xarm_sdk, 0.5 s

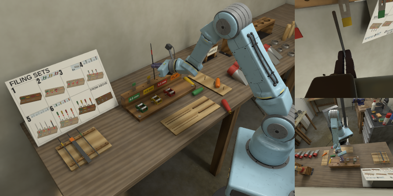R 636 -194 186, 97 -6 -23, 7 100 1, 4. Camera 260 765 819, 31 -71 -63, -92 -39 -1
arm.set_servo_cartesian([635.6, -193.9, 185.9, 177.3, 76.6, 173.5])
arm.set_gripper_position(49)

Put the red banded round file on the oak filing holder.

arm.set_servo_cartesian([627.5, -226.5, 172.7, 178.5, 83.5, 169.8])
arm.set_gripper_position(2)
